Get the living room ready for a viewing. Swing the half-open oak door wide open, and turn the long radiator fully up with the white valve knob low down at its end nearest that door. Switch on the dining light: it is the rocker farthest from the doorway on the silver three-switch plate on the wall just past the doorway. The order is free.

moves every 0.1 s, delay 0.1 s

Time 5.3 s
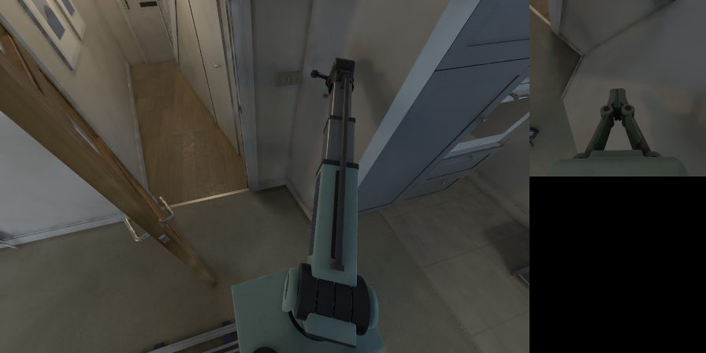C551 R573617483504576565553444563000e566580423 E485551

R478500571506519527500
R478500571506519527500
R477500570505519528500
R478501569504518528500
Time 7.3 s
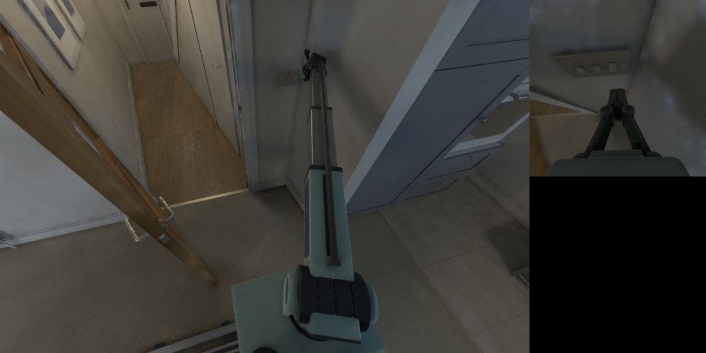C551 R552630547484564575598500521000e558596480 E485551

R489529529
R491520525
R493512519
R495508515
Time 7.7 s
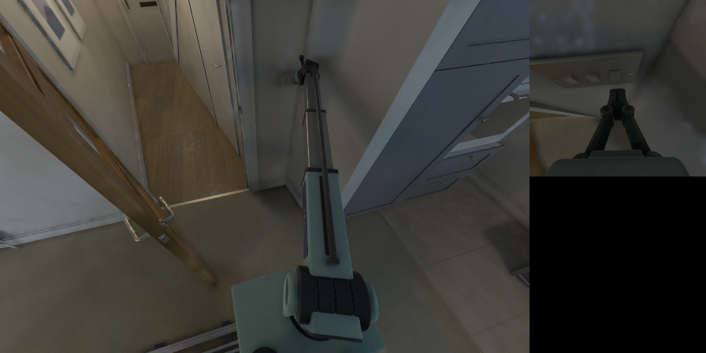C551 R549638557484564575598500521000e555603489 E485551

R496505513
R497503512
R497502509
hold
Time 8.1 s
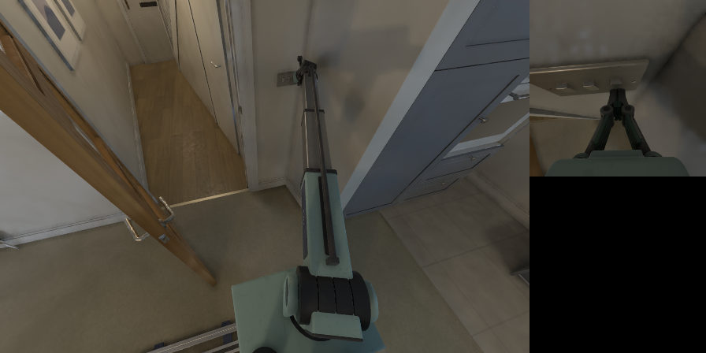C551 R548639560484565575598500521000e555605493 E485551

hold
R501501493
R503501479500499500500
R502501459500497500500
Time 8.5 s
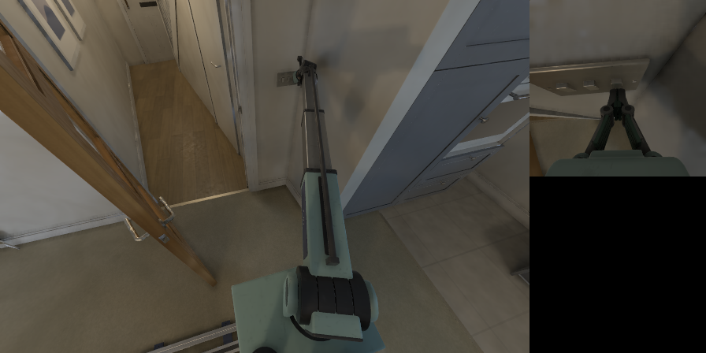C551 R548640557484565575598500521000e555605490 E485551

R498501444501495500500
R483507437501489500500
R468513437500484500500
R457516439500480500500
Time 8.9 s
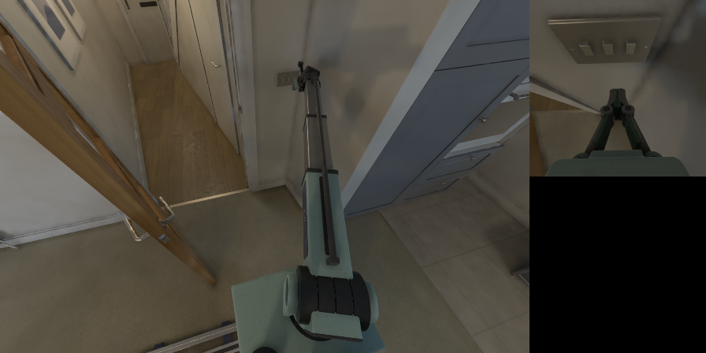C551 R544642537476564573595500532000e555607471 E485551

R451518440500478501500
R448520441500476501500
R447521441500476501500
R447520441501476501500
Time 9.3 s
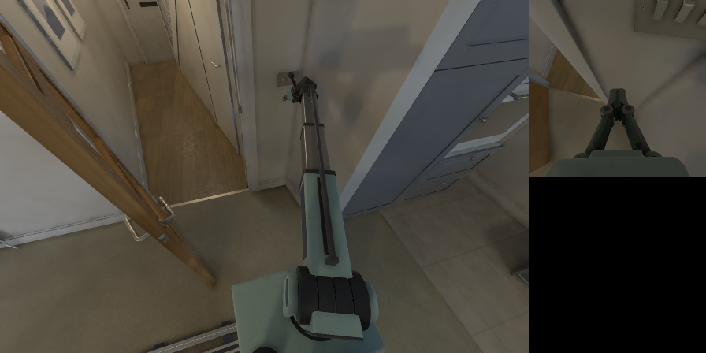C551 R526648517457564564583500556000e548613455 E485551

R447519441501476501500
R446519441500476501500
R447520441500476500500
R447520441500476500500
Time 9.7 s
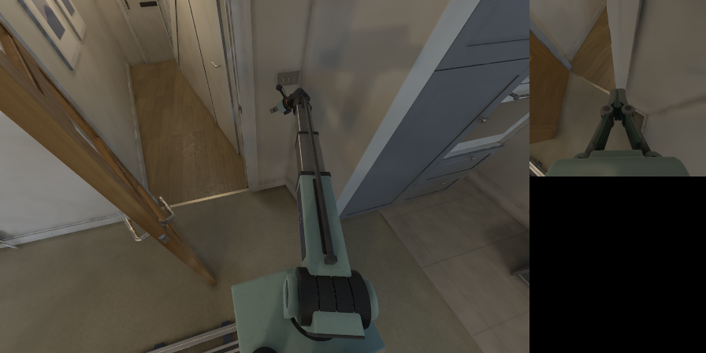C551 R507655496440563550564500577000e540620443 E485551

R448520441500476501500
R447520441500476501500
R448520441500476501500
R448520441500476501500
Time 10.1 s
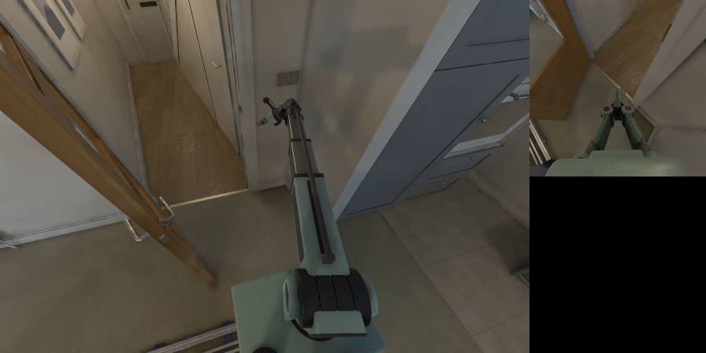C551 R488662476428562531539500592000e530626433 E485551

R448520441500476501500
R448520440499476501500
R448519440499475501500
R449519440500476501500
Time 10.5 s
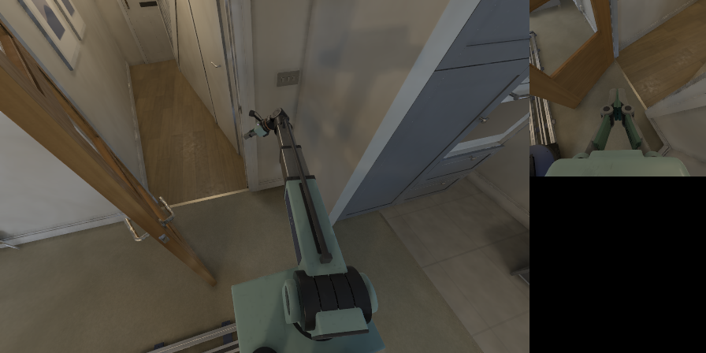C551 R470669455422561509511500599000e517632425 E485551

R449520441500476501500
R449520442500476501500
R452519444499477500500
R460516454499481500500
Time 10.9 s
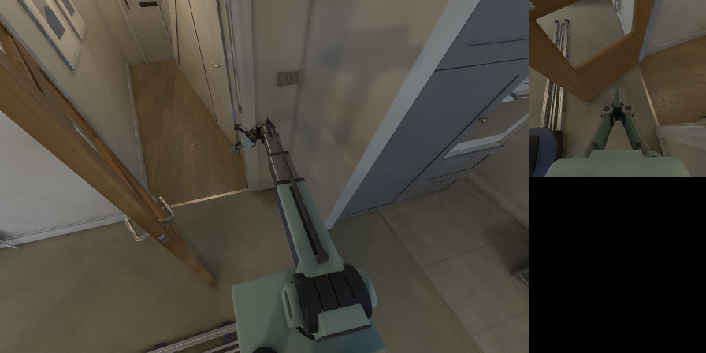C551 R450677432422561484480500598000e502639418 E485551

R471511465500486500500
R484506480500492501500
R493503491
hold
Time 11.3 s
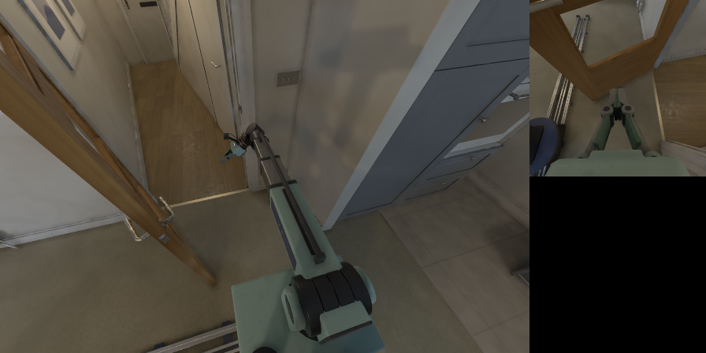C551 R444679425424560477471500596000e494642415 E485551

hold
hold
E509497
E533489
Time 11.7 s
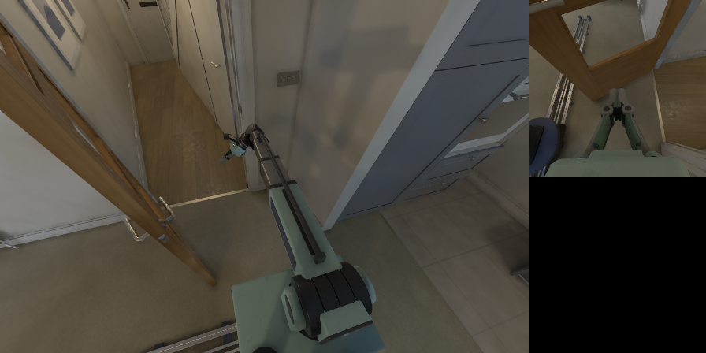C551 R446679426423560477471500596000e496642415 E486551

E565478
E592469
E602465
E592469
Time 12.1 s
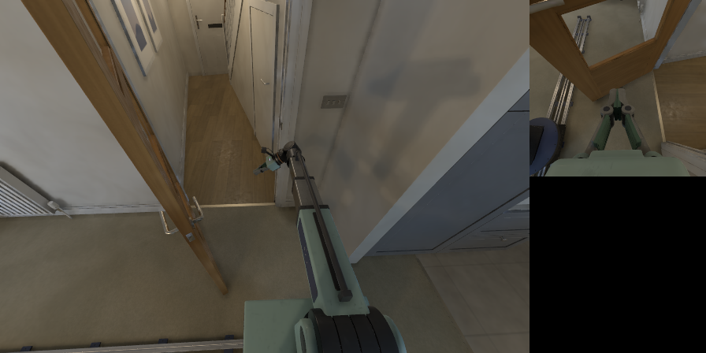C544 R512681431420560503504500600000e556644404 E505544

E562479
hold
hold
hold
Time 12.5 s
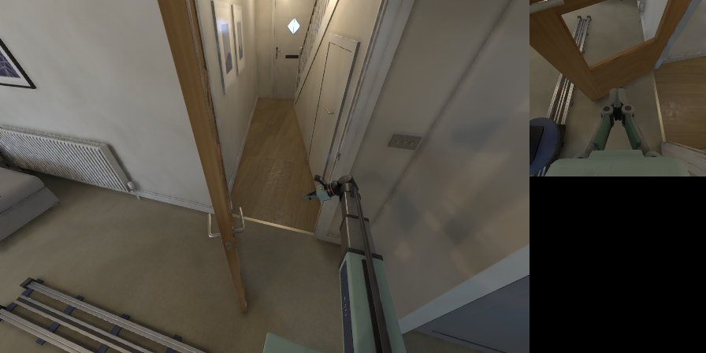C540 R554683423423560520525500597000e591645387 E517540

hold
hold
hold
hold
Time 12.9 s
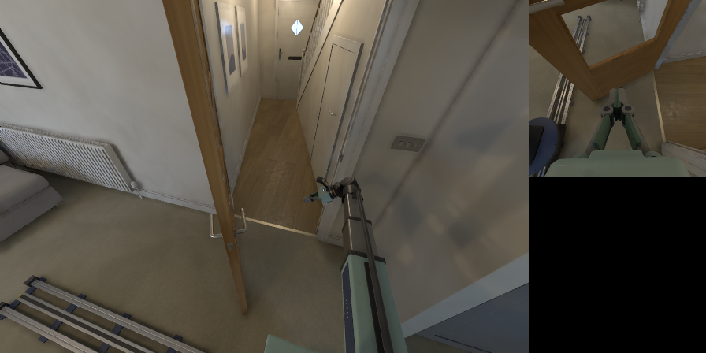C540 R555683422423560520526500597000e591645387 E517540

B500505500
B499516500
B499529500
B500541500
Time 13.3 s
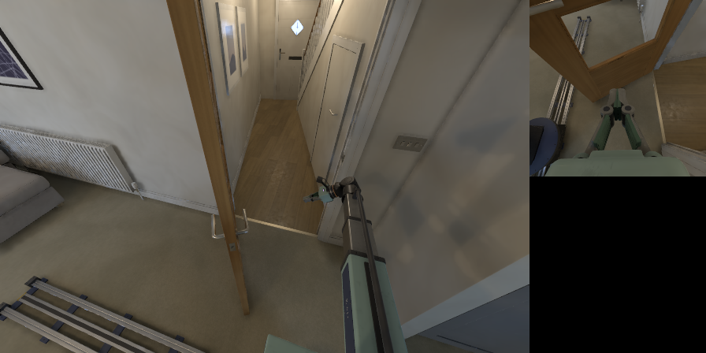C540 R555682423423560521525500597000e591645387 E517540

B500550499
B500556499
B499560500
B499562500
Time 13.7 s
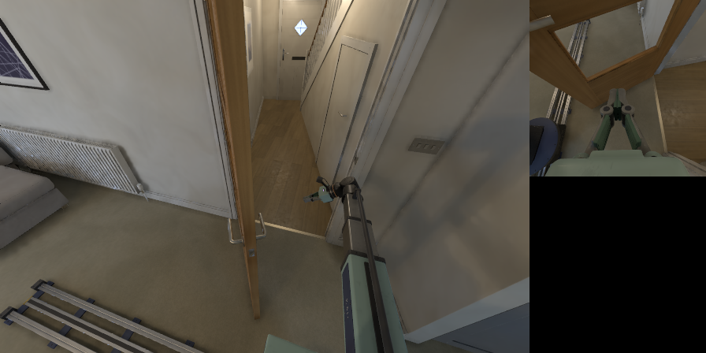C540 R555683422423560520526500597000e591645387 E517540

B500561500
B499557499
B499549499
B500540500
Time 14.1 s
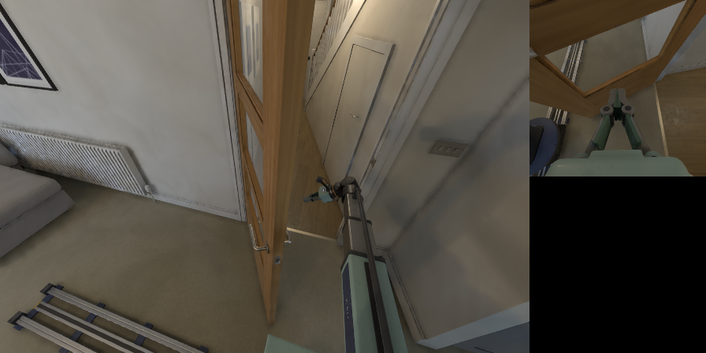C540 R555682422423560521526500597000e592645387 E517540

B500529500
B500516500
hold
hold
